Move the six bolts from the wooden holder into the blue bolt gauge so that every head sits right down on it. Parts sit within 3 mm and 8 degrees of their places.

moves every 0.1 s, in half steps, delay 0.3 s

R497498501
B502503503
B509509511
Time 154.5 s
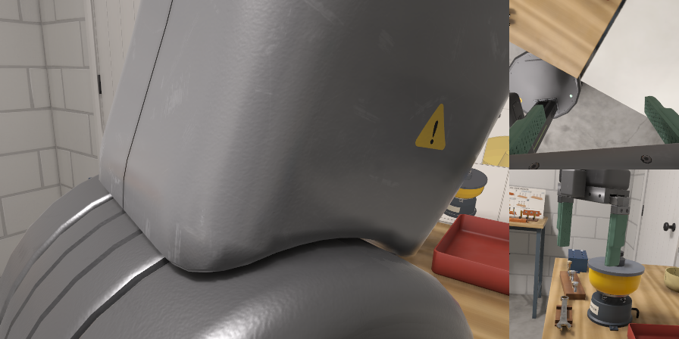C514 R600506323500600500600500497110e518417291

B517518522
B525527533
R495500504 B532536542
B537542548
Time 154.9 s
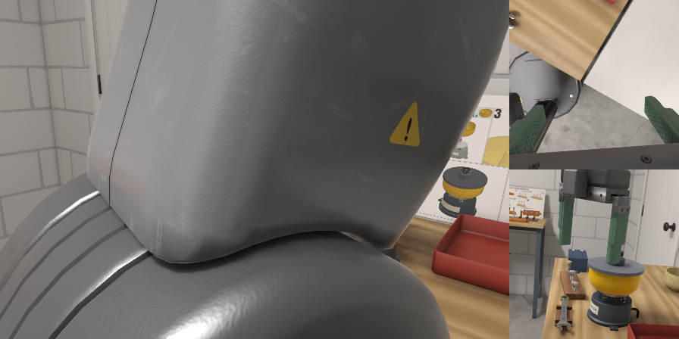C514 R594506330500600500600500500110e513417295

B541546553
B542548557
B542549557
B541547555
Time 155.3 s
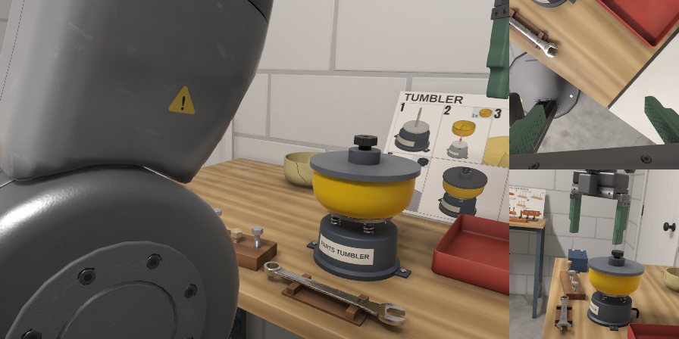C514 R566506359500600500599500514110e491417313

B538543551
B533538545
B528531536
B521522527
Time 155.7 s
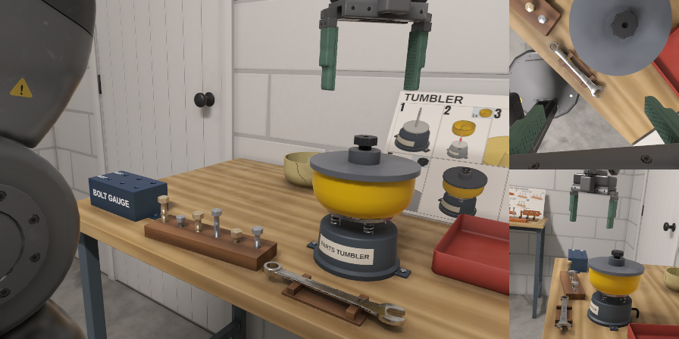C514 R529506387500600500595500530110e463418329

B512513516
hold
hold
hold
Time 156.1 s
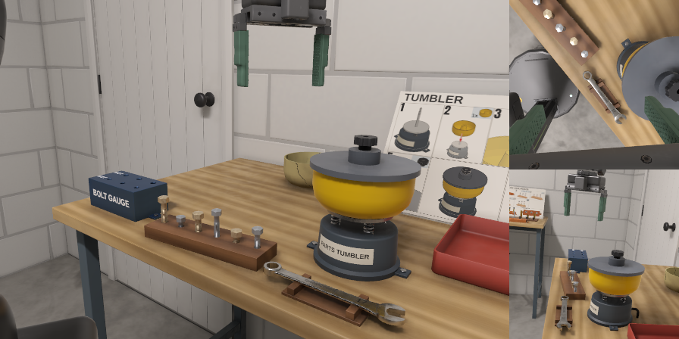C514 R507506399500600500592500538110e447418336

hold
hold
hold
hold
